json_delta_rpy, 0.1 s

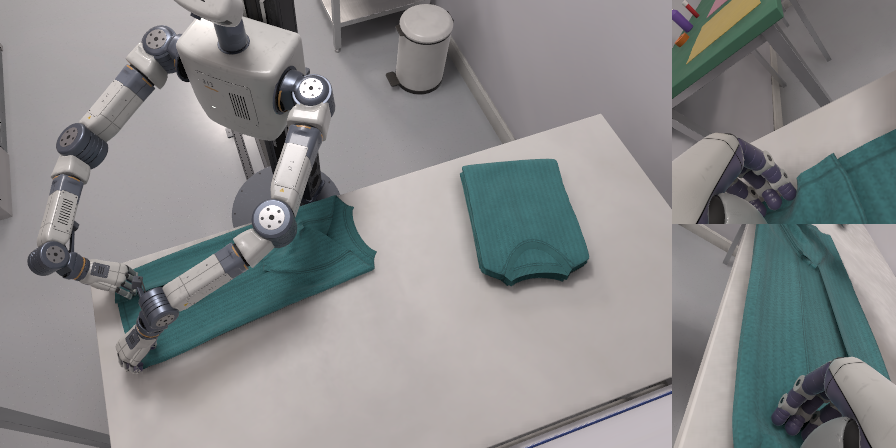R 630 -92 18, 0 1 -100, -40 92 1, 29, tips 15 23 125, 21 67 125, 4 67 125, -13 67 122, -28 70 110. L 765 57 18, 2 -1 -100, -85 52 -2, 29, tips 15 -24 124, 21 -68 125, 4 -68 125, -13 -67 121, -27 -70 109. Base. Camera 843 683 1333, -41 -22 -89, -42 91 -4

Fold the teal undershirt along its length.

{"right": {"position": {"x": -0.3, "y": 1.7, "z": 0.1}, "grip": 0.20, "thumb": {"thumb_x": 0.4, "thumb_y": 1.5, "thumb_z": 0.1}, "index": {"index_x": 0.0, "index_y": -1.5, "index_z": 0.0}, "middle": {"middle_x": 0.0, "middle_y": -1.6, "middle_z": 0.0}, "ring": {"ring_x": 0.0, "ring_y": -1.7, "ring_z": 0.0}, "little": {"little_x": 0.0, "little_y": -2.2, "little_z": 0.0}}, "left": {"position": {"x": -0.9, "y": 0.6, "z": -0.1}, "grip": 0.23, "thumb": {"thumb_x": 0.0, "thumb_y": -0.9, "thumb_z": 0.1}, "index": {"index_x": -0.1, "index_y": 1.4, "index_z": 0.0}, "middle": {"middle_x": 0.0, "middle_y": 1.4, "middle_z": 0.0}, "ring": {"ring_x": 0.0, "ring_y": 1.7, "ring_z": 0.0}, "little": {"little_x": 0.0, "little_y": 1.6, "little_z": 0.0}}}
